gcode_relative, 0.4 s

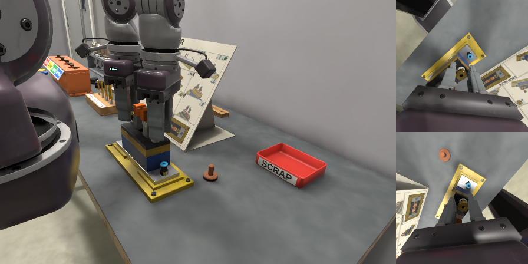R 305 -54 115, 0 0 -100, -77 -64 0, 30. L 289 66 114, 0 1 -100, 77 64 1, 30. Base. Camera 90 -442 317, 57 71 -42, 80 -60 6

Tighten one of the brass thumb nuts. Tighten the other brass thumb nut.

T1 G91 G1 X-1.8 Y-1.2 Z-0.4 A0.0 B0.3 C-11.1 S0.0
T2 G91 G1 X1.7 Y1.3 Z-0.1 A0.1 B-0.1 C-10.9 S0.0
